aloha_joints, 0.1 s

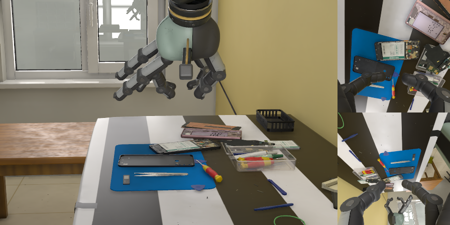R joints 56 83 -66 118 -64 21 -54, 403 -294 909, 0 56 -83, -100 0 1, 29, tips 0 -24 145, 23 103 129, 0 23 146, -23 103 129. L joints 90 21 -106 114 -75 -6 14, 415 59 847, -1 0 -100, 98 22 -1, 26, tips 0 23 129, 23 -103 129, 0 -21 130, -23 -103 129. Torso joints 727. Base. Camera 358 -1078 1051, 2 97 -22, 100 -2 0
[1.576, 0.372, -1.857, 1.985, -1.304, -0.105, 0.247, 0.20, 0.000, 0.023, 0.129, 0.023, -0.103, 0.129, 0.000, -0.021, 0.130, -0.023, -0.103, 0.129, 0.980, 1.448, -1.145, 2.058, -1.121, 0.358, -0.943, 0.23, 0.000, -0.024, 0.145, 0.023, 0.103, 0.129, 0.000, 0.023, 0.146, -0.023, 0.103, 0.129, 0.727, 0.000, 0.000, 0.000]

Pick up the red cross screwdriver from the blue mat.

[1.576, 0.374, -1.857, 1.988, -1.303, -0.107, 0.247, 0.20, 0.000, 0.023, 0.129, 0.023, -0.103, 0.128, 0.000, -0.022, 0.131, -0.023, -0.103, 0.128, 0.979, 1.450, -1.145, 2.062, -1.119, 0.356, -0.940, 0.23, 0.000, -0.024, 0.145, 0.023, 0.103, 0.129, 0.000, 0.023, 0.146, -0.023, 0.103, 0.129, 0.727, 0.011, -0.021, 0.025]
